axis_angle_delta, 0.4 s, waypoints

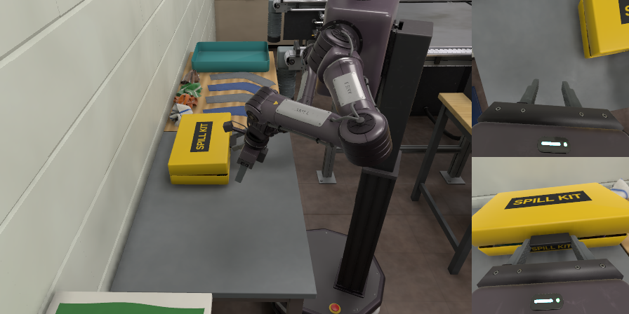R 434 33 73, 84 34 -43, 37 -93 0, 80. L 273 344 191, 31 4 -95, 13 -99 0, 47. Base. Camera -89 1172 905, 34 -74 -59, -91 -41 -2

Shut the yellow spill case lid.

right position: -0.1 0.1 -0.9; rotation: -0.19 -0.98 0.02 0.7; gripper: 7.5
left position: 0.0 0.0 0.0
base: 0.0 0.0 0.0
